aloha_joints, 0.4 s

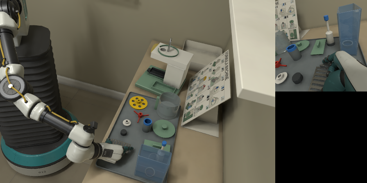R joints 10 59 50 121 -45 -15, 449 -600 788, 43 64 -64, 83 -56 0, 67, tips 15 -9 124, 15 103 125, 7 43 74, -10 40 66, -22 39 59. Torso joints 318. Base. Camera 294 -1154 1633, 25 70 -67, 96 -25 11
[0.179, 1.030, 0.876, 2.109, -0.794, -0.265, 0.70, 0.015, -0.009, 0.124, 0.015, 0.103, 0.125, 0.007, 0.043, 0.074, -0.010, 0.040, 0.066, -0.022, 0.039, 0.059, 0.318, 0.000, 0.000, 0.000]

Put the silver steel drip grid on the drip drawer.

[0.191, 1.021, 0.860, 2.102, -0.800, -0.276, 0.61, 0.015, -0.002, 0.125, 0.015, 0.098, 0.126, 0.007, 0.044, 0.073, -0.010, 0.040, 0.066, -0.021, 0.040, 0.059, 0.318, 0.000, 0.000, 0.000]
